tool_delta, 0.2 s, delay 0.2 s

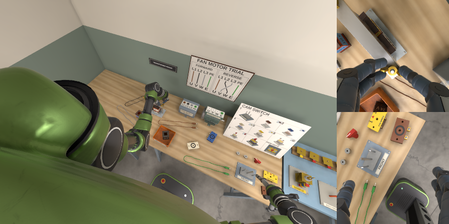R 500 786 -2, 23 97 12, 12 10 -99, 126, tips 0 -75 146, 12 74 147, -12 74 147. L -56 830 608, -10 99 13, 95 6 31, 20, tips 0 19 145, 12 -18 146, -12 -18 147. Camera 983, 0 85 53, 100 0 0

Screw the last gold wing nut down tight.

R500500500500500500500i500500500m500500500 L499502499497516537501t500501501i500500500m500500500
